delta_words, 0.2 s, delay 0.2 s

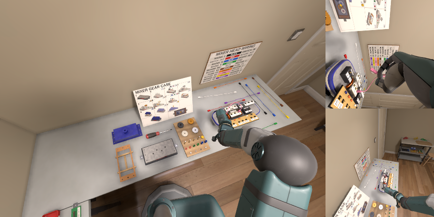R 392 714 396, 66 63 42, -33 -26 91, 0, tips 15 43 107, 19 52 109, 7 46 62. Base. Head 82 58. Camera 931, 0 85 53, 100 0 0

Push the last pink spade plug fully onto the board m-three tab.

R left 24 near 4 tipnear 1 ccw 1 tipleft 3t505515490i504484488m500500499
